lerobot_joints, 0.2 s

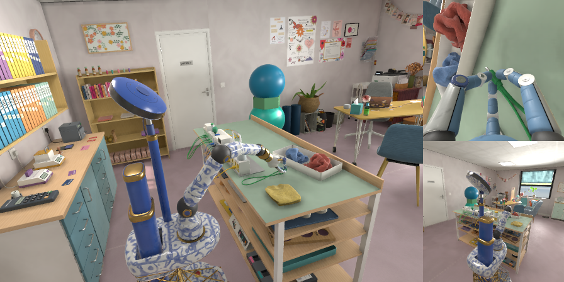R joints 9 31 37 87 121 -31 54, 717 154 924, 72 5 -69, -69 -6 -73, 11, tips 0 -11 145, 14 6 146, -13 6 146. Torso joints 353. Base. Camera 0 -1013 1660, 20 91 -36, 97 -25 -8
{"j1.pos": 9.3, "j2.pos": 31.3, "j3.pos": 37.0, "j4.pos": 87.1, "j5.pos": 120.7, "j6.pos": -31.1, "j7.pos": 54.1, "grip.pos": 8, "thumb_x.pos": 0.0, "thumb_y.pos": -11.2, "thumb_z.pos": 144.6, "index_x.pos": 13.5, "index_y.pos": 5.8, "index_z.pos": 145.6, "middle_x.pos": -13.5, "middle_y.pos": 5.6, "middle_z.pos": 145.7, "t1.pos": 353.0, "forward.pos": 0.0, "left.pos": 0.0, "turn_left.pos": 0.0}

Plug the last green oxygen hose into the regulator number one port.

{"j1.pos": 11.4, "j2.pos": 26.4, "j3.pos": 39.8, "j4.pos": 86.4, "j5.pos": 122.9, "j6.pos": -32.4, "j7.pos": 50.8, "grip.pos": 0, "thumb_x.pos": 0.0, "thumb_y.pos": -8.7, "thumb_z.pos": 143.5, "index_x.pos": 5.6, "index_y.pos": 3.7, "index_z.pos": 141.7, "middle_x.pos": -5.9, "middle_y.pos": 3.4, "middle_z.pos": 142.5, "t1.pos": 353.0, "forward.pos": 0.1, "left.pos": -0.1, "turn_left.pos": 0.0}
